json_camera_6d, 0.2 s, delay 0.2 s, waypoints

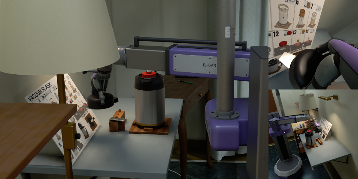R -150 36 1746, 5 96 27, -34 -23 91, 93, tips 14 -15 120, 22 106 118, 4 106 123, -12 103 119, -28 98 100. Base. Camera 694, -4 -96 -28
{"arm": {"position": [-0.150, 0.036, 1.746], "rotation": [-0.938, 0.141, -0.316, -0.341, -0.234, 0.910], "gripper": 0.093, "thumb": [0.014, -0.015, 0.120], "index": [0.022, 0.106, 0.118], "middle": [0.004, 0.106, 0.123], "ring": [-0.012, 0.103, 0.119], "little": [-0.028, 0.098, 0.100]}, "base": [0.000, 0.000, 0.000]}

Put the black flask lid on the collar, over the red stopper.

{"arm": {"position": [-0.120, -0.046, 1.782], "rotation": [-0.798, 0.206, -0.566, -0.600, -0.185, 0.778], "gripper": 0.091, "thumb": [0.011, -0.003, 0.121], "index": [0.021, 0.095, 0.122], "middle": [0.005, 0.099, 0.124], "ring": [-0.011, 0.098, 0.120], "little": [-0.028, 0.098, 0.101]}, "base": [0.000, 0.000, -0.001]}
